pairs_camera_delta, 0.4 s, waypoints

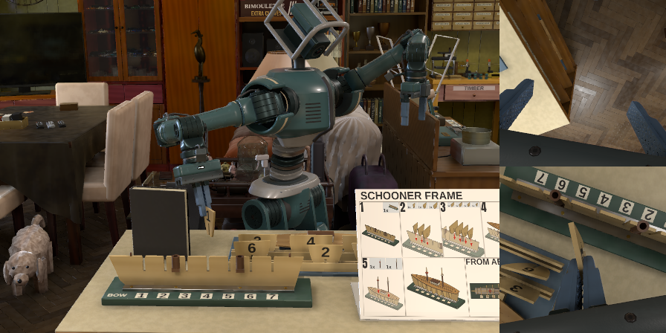R -109 110 1517, 20 98 -4, -87 16 -47, 4. L 523 -152 1966, 2 97 25, 64 -20 74, 110. Base. Camera 667, -2 -97 -25

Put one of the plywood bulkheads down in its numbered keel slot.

R: position x=-123 y=+5 z=-47 rotation rx=+0.6 ry=+26.9 rz=+7.3 grip=-4 | L: position x=+0 y=+0 z=+0 | base forward=+0 left=+0 turn_left=+0.0
